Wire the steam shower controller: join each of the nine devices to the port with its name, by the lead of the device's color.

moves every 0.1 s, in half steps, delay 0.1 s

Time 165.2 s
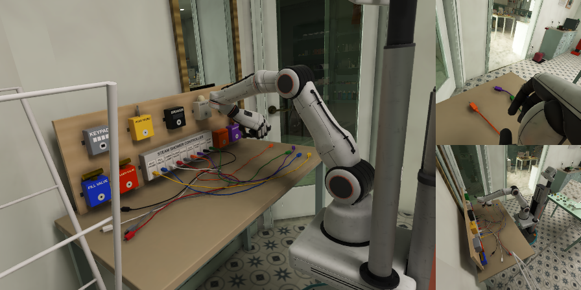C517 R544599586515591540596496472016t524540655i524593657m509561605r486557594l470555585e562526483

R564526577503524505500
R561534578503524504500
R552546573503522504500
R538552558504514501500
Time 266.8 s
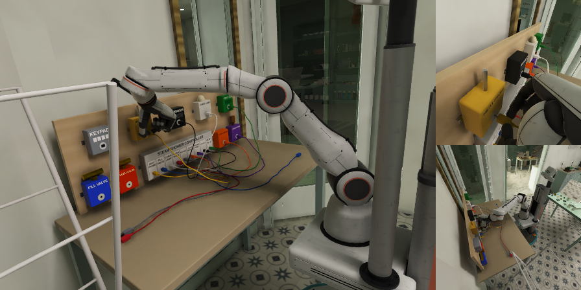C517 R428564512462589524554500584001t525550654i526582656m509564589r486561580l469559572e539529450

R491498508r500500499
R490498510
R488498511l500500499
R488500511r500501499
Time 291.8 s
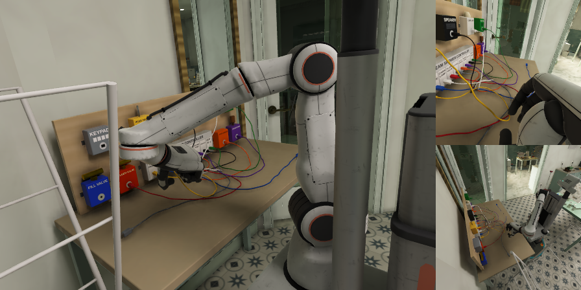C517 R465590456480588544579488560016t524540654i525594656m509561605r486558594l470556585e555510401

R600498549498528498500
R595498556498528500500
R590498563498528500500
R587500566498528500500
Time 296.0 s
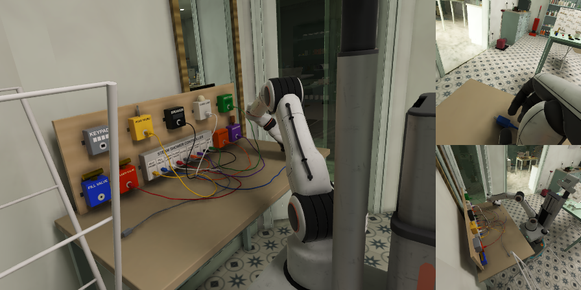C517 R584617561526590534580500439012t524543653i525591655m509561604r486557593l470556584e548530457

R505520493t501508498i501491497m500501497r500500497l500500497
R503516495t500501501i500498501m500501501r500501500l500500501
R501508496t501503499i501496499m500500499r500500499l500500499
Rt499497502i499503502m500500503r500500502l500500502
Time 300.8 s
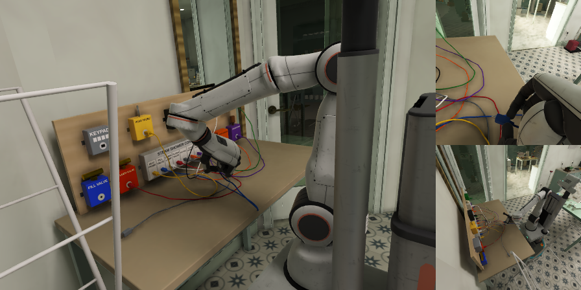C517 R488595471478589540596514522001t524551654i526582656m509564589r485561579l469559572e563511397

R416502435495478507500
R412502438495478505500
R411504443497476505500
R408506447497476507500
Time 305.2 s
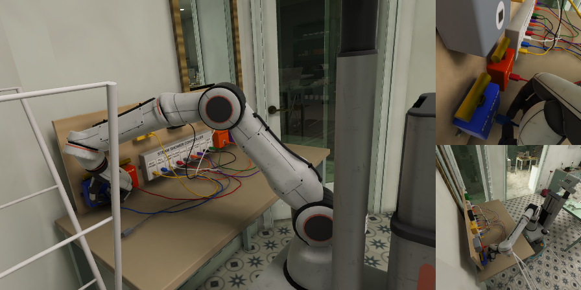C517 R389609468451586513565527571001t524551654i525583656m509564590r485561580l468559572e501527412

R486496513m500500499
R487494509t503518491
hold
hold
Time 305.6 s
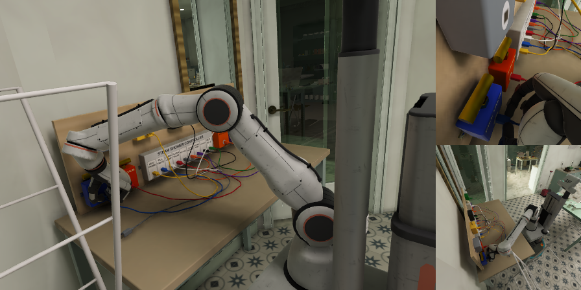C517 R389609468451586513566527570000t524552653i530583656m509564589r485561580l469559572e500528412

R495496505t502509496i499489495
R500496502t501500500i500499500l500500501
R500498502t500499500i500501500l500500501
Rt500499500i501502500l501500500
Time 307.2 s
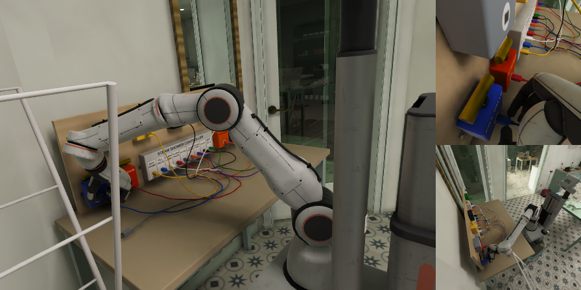C517 R389609469451586513565527571009t524545655i525589657m509561604r486559592l469556582e501527412

R509490494t500495500i499504500m500501501r500499502l501500502
R520474486
R534458475502496500500l501499501
R546452464502486498500t500499500
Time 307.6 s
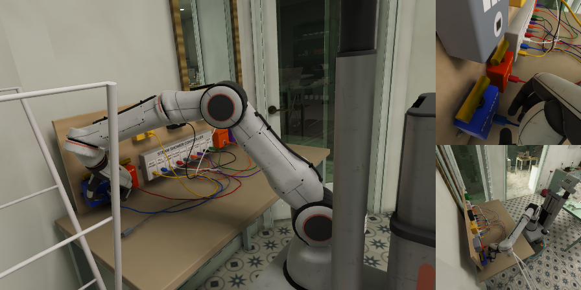C517 R392605466451586513564526572016t524540655i524593657m509562605r486558594l470556584e505524410

R547456462502476498500
R542466467504468497500
R534478475503464495500
R528482478503464495500
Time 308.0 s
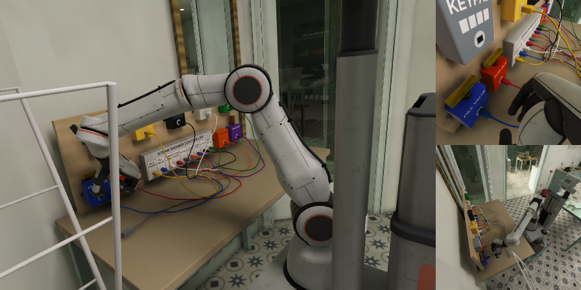C517 R400598458451587504547523585016t524540655i524593657m509562605r486557594l470555585e520516407

R527484480505464497500
R527484480506464499500
R527486480504464499500
R529488480504462499500
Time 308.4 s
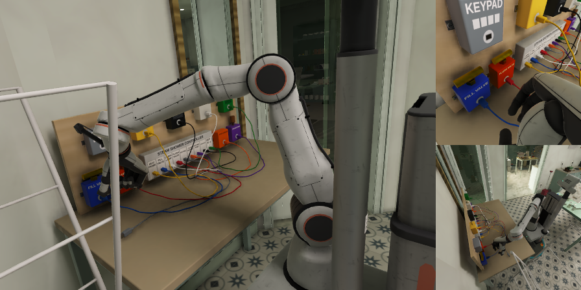C517 R406595453453588494522519596016t524540655i524593657m509562605r486557594l470555585e532512405

R529490480506462499500
R528490478506462499500
R526490476504464499500
R526492478504464499500
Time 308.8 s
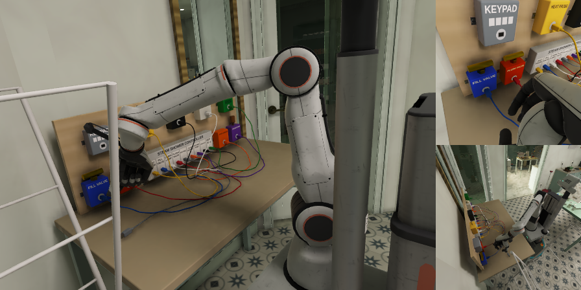C517 R411593447457589485494514599016t524540655i524593657m509562605r486557594l470555585e544510403

R526496478504464501500
R526498476504464501500
R524500477504464501500
R524504477505462503500
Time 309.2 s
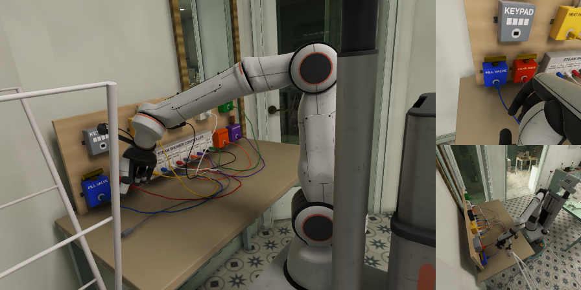C517 R416593442462590477467510594016t524540655i524593657m509562605r486557594l470555585e553510401

R522508479505464503500
R520512480505464503500
R518518480504464501500
R517522482503462504500
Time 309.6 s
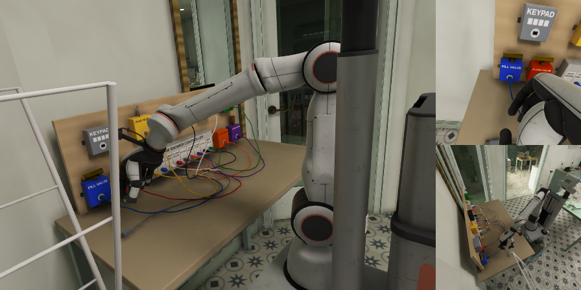C517 R421596436468590471442506581016t524540655i524593657m509562605r486557594l470555585e558510399

R512526487503464504500
R509528492503466504500
R505532495503468504500
R502540498501470504500
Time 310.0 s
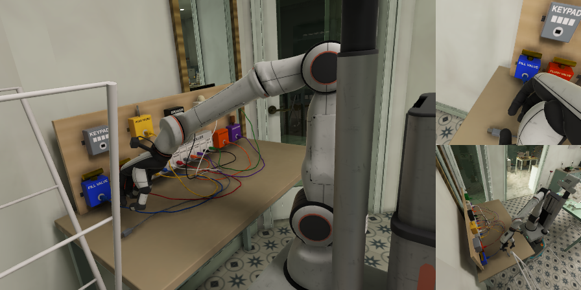C517 R423602434474590466423502564016t524540655i524593657m509562605r486557594l470555585e557510400

R500546498501472504500
R498548500500478502500
R498550502500486502500
R500534502
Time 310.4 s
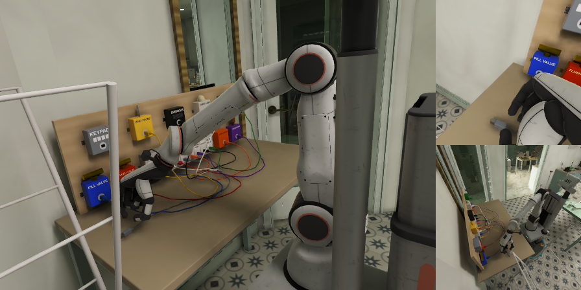C517 R422612433479590463413500550016t524540655i524593657m509562605r486557594l470555585e549510403

hold
hold
hold
hold
R500500500
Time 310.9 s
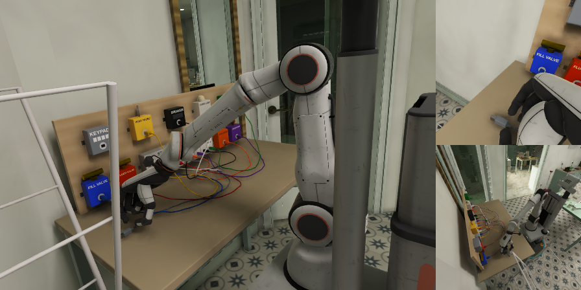C517 R422614433479590463413500550016t524540655i524593657m509562605r486557594l470555585e548510404

hold
R500500500
hold
hold
R496508501t500502500i500498500
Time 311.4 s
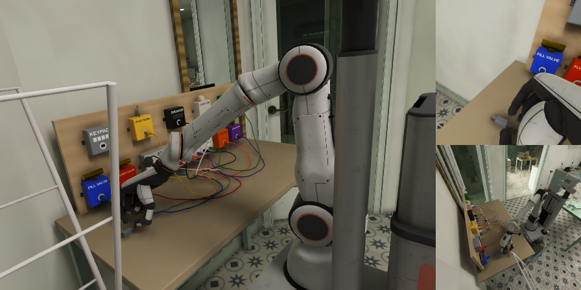C517 R422614433479590463413500550016t524540655i524593657m509562605r486557594l470555585e548510404

R490518502i500498499
R488524502t500508498i501493497m500500497r500500497l500501498
R492522502t500501500i500499500m499500500r500499500l500501500
R498520502500500500500t501504498i501495498m500500499r500500499l500500499
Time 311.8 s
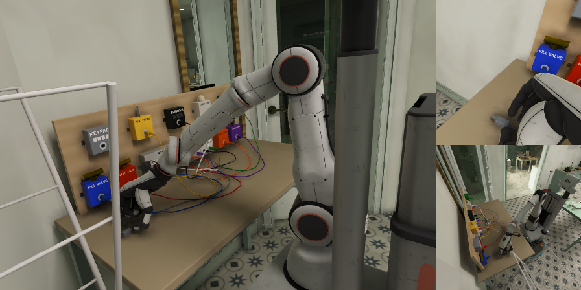C517 R419619434479590463413500549009t524545654i525589655m509562604r486557592l470556583e543510406

R500516500t500498501i500500501m500500502r500500502l500500501
R500510500t500501500i500497500m500500501r500501500
Rt500506498i501493498m500500496r500501497l501501497
Rt500499501i500502501m500500501r500500501l501500501
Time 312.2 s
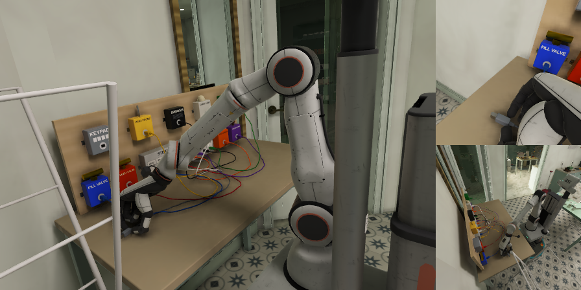C517 R419622434479590463413500549005t525547653i525585655m509562603r486558592l470556583e542511407

Rr500499502
Rl500499502
Rt500501501i500498501
Rt499505501i500496501
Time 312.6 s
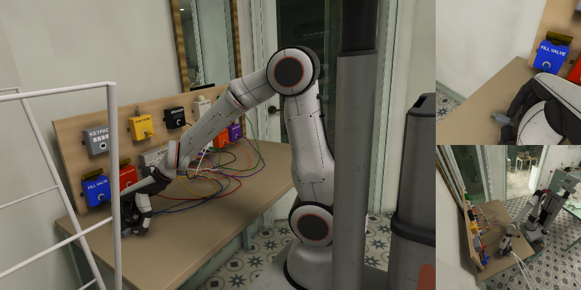C517 R419621434479590463413500549008t525545654i525588656m509562606r486557594l470555585e542511407

Ri500496500
Rt499504500i500495500
Ri500495500
Rt500498500i499500500
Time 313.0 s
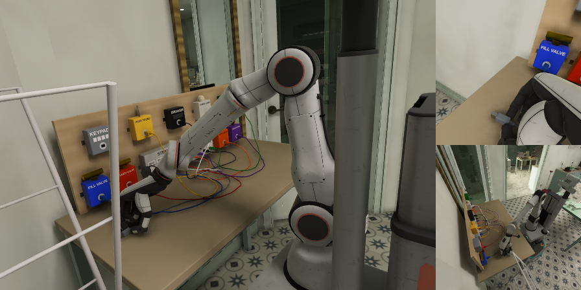C517 R419621434479590463413500549001t525550655i525582657m509562606r486557594l470555585e542511407

Rt500503498i501495498m500500498r500500498l501500499
Rt501509496i502491495m500499495r500500496l501500496
Rt501513495i502487494r500500496
Ri502488494m500500495r500500496l501501496
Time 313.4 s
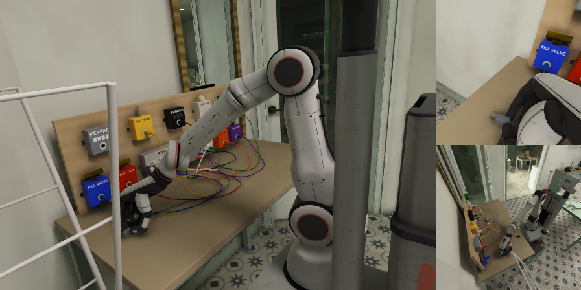C517 R419622434479590463413500549000t525551653i526581656m509561601r486557590l470555581e542511407

Rm500500495r500500496l501501496
Rt501513495m500500496r500500496
Rm500500496r500501496l500501497
Rm500500496r500501496l500501497
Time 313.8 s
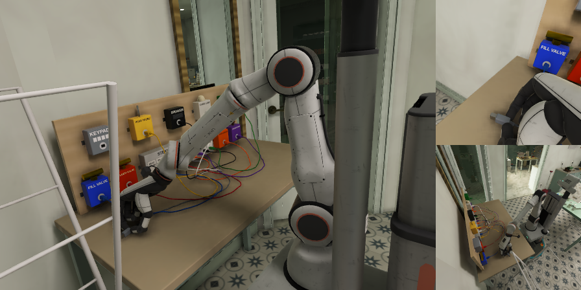C517 R419621434479590463413500549000t525551654i526581656m509561596r486557585l470557577e542511407

R502496502m500500496r499501496l500501497
R502482500i502487494m500501496r499501497l500501497
R502462500500502500500t501511495i502489494r499502497
R506442501500512500500t501509496i502490495m500502498l500501498
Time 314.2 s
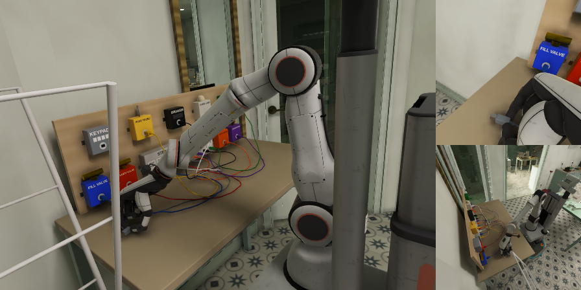C517 R419618434479590463413500550000t524551654i526581657m509562591r486558581l469558573e544510405

R511434502500520500500i502491495m500502498r500502499l500501499
R511440502500526500500t501510496i502490495r500502499
R509454502500526500500t502511495i502488494r500502499
R507462503500526500500t502513494i502487493
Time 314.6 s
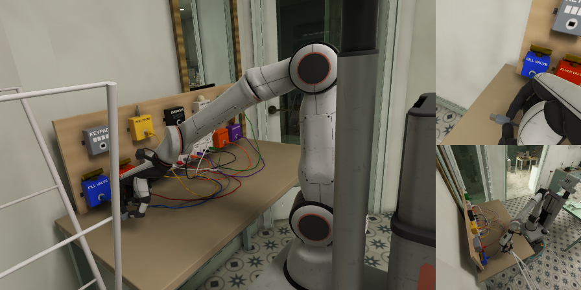C517 R421606435472590467424500565000t524551654i526581657m509564589r486560580l469559572e554510400

R505464503500526500500
R505466505500526500500
R506462507500528500500
R506460509500532498500
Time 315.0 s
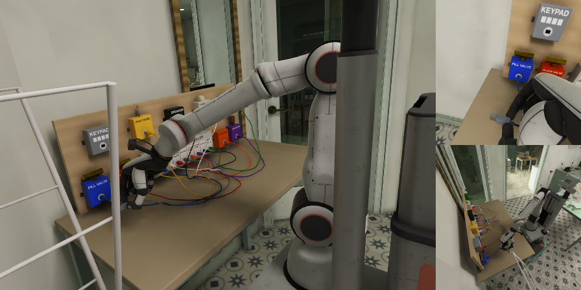C517 R422599436466590473439500579000t524551654i526581657m509564589r486561579l469559572e561510398

R506456509502534498500
R504456511502536498500
R505456513500536500500
R503456516500536500500
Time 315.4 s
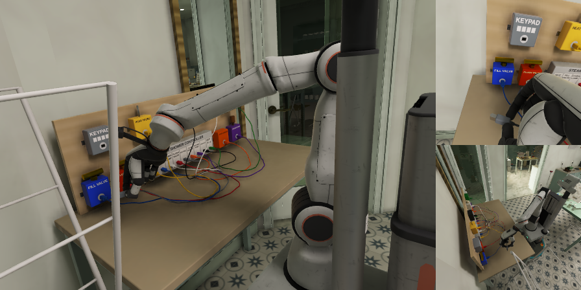C517 R423589439460590483462501592000t524551654i526581657m509564589r486561579l469559572e564510399

R502458518502536498500
R500458518502538498500
R500460520500538498500
R498460521500538498500
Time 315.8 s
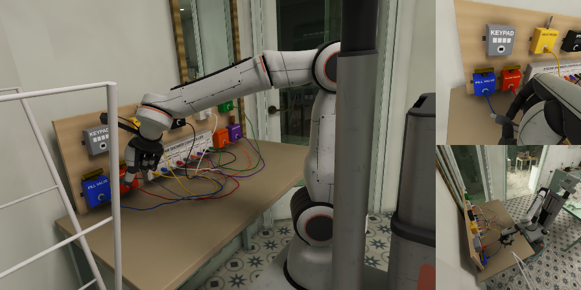C517 R423580444456590495489500599000t524551654i526581657m509564589r486561579l469559572e560510400

R496462521500536498500
R493464524500536498500
R491466526500536498500
R489468529500536498500
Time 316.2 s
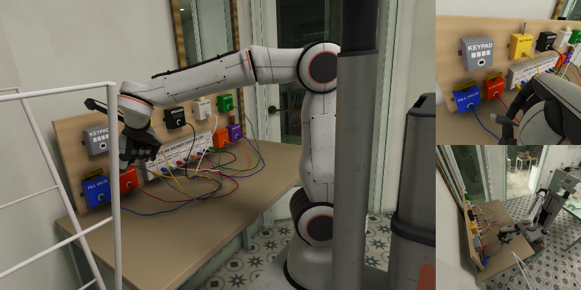C517 R421572450457590506517501599000t524551654i526581657m509564589r486561579l469559572e551510401

R488470531502536498500
R484472532502538498500
R480478533500538498500
R476482533500538500500
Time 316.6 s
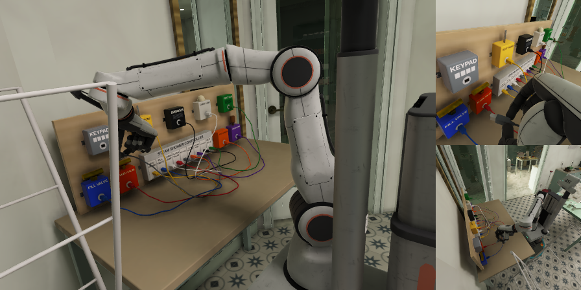C517 R418565457461590518543501590000t524551654i526581657m509564589r486561579l469559572e536511403

R469488539500536500500
R459492547500534498500
R453502550500526498500
R458510543500514500500
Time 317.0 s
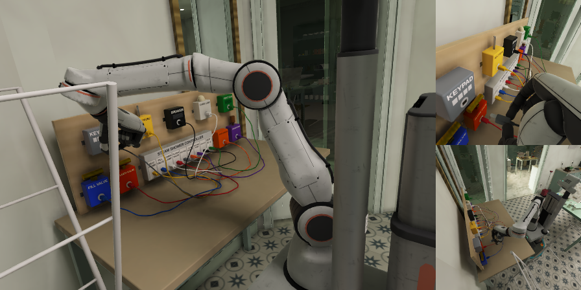C517 R410563467467590527564501577000t524551654i526581657m509564589r486561579l469559572e516518406

R471508530
R489502515
Rt502511495i502489494
R502500500500500500500t502510496i502490495
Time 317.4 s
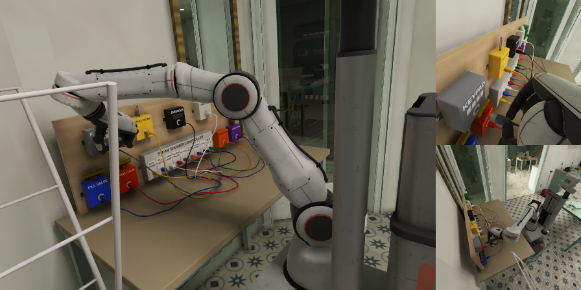C517 R406565471467590528565501576000t524551654i526581657m509564589r486561579l469559572e511521408

Rt501506498i501494497l500500499
Rt501505498
hold
R504496501496500503500l501500500
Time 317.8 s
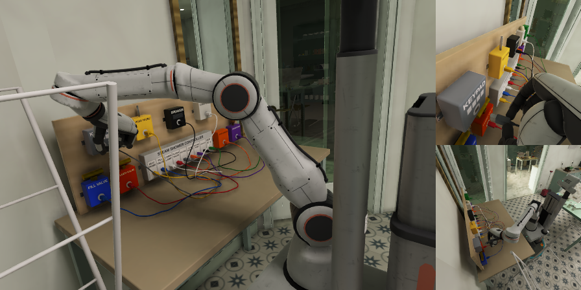C517 R406565471467590528565501576000t524551654i526581657m509564589r486561579l468559571e510521408

R504498501491500508500
R505498503484500513500
R505498503477500519500t501506498
R505496503474500522500t501508497i501492496
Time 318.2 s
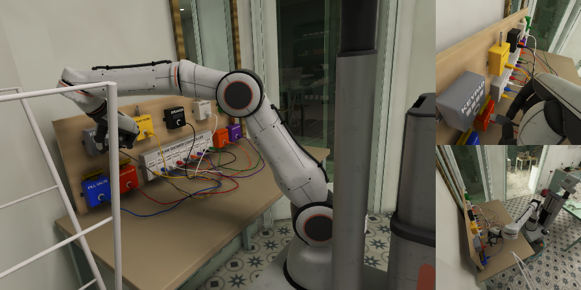C517 R406565471459589518565515575000t524551654i526581657m509564589r486561579l469559572e514519409

R505496503472500522500t502509496i502491495
R504498501470500524500t502510496i502490495
R504498501470500524500t502512495i502489494
R507498503470500524500t502513494i502487493
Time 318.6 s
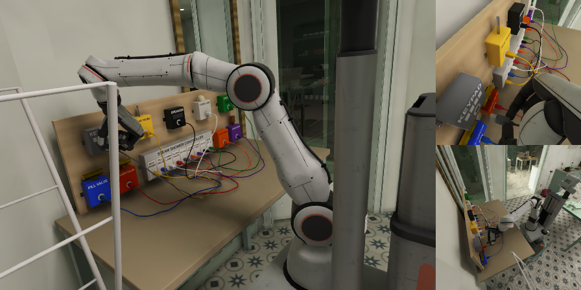C517 R405565470444583500560541569000t524551654i526581657m509564589r486561579l469559572e521516412

R507498503470500524500
R507498503470500524500
R505498503470500524500
R505500503470500522500
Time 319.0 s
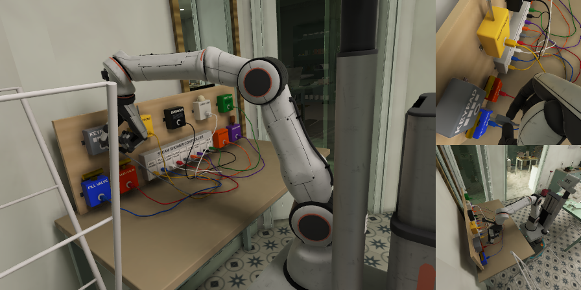C517 R404564470430569483551565557000t524551654i526581657m509564589r486561579l469559572e528514413

R505500503470500522500
R505500503470502524500
R507500503470500524500
R506500501470500524500
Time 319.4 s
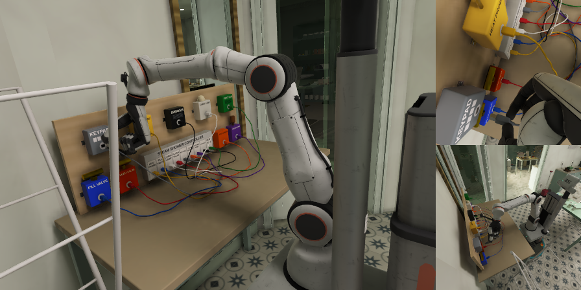C517 R404564469419551470538583540000t524551654i526581657m509564589r486561579l469559572e532513415

R504502501470500522500
R504502501470500522500
R505502503470500524500
R504502501472500524500
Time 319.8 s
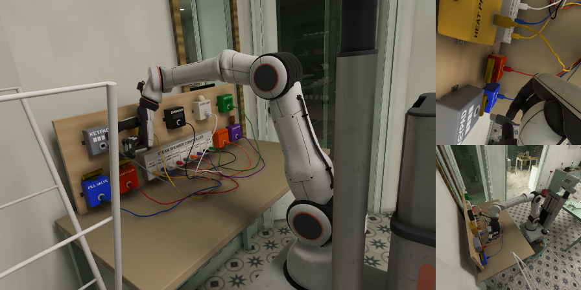C517 R404563469412528462522595520000t524551654i526581657m509564589r486561579l469559572e535513416

R504502501472500522500
R504502501475500519500
R504502501481500516500
R502500500486500511500t502512495i502488494
